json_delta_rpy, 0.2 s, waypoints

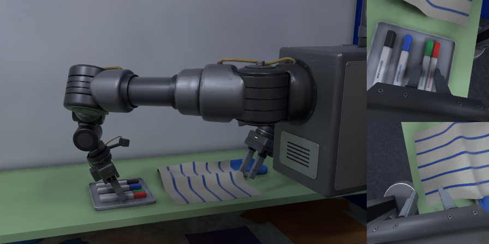R 448 35 76, 4 42 -91, 99 -10 0, 50. L 555 407 20, -4 -42 -91, -100 9 1, 32. Base. Camera -603 712 524, 89 -39 -23, -40 -92 1

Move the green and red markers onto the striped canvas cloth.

{"right": {"position": {"x": 0.1, "y": 0.1, "z": 0.0}}, "left": {"position": {"x": 0.2, "y": 0.1, "z": 9.8}, "rotation": {"roll": 0.1, "pitch": 0.0, "yaw": 0.0}, "grip": 0.24}, "base": {"forward": 0.2, "left": 0.0, "turn_left": 0.0}}
